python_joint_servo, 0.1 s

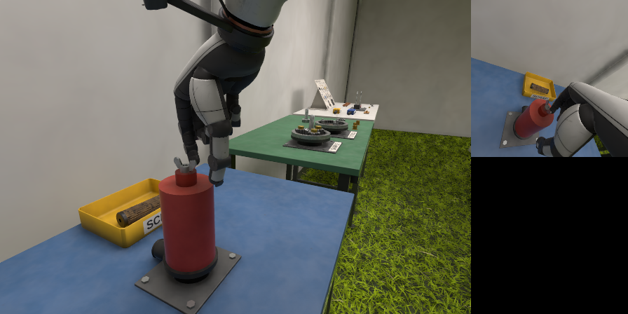R joints -8 -2 115 -49 50 49, 604 -3 246, 1 -1 -100, 84 -54 1, 41, tips 21 26 176, 18 115 178, 9 62 105, -14 57 94, -30 55 85. Torso joints 466. Camera 392 320 383, 41 -86 -31, -90 -43 0
arm.servo_j([-0.134, -0.031, 2.006, -0.864, 0.868, 0.862])
arm.gripper.move(0.041)
arm.move_thumb(0.021, 0.026, 0.176)
arm.move_index(0.018, 0.115, 0.178)
arm.move_middle(0.009, 0.062, 0.105)
arm.move_ring(-0.014, 0.057, 0.094)
arm.move_little(-0.030, 0.055, 0.085)
torso.move(0.466)

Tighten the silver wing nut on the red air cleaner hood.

arm.servo_j([-0.132, -0.033, 2.007, -0.859, 0.866, 0.857])
arm.gripper.move(0.024)
arm.move_index(0.025, 0.086, 0.174)
arm.move_middle(0.009, 0.062, 0.106)
arm.move_ring(-0.014, 0.058, 0.094)
arm.move_little(-0.030, 0.056, 0.084)
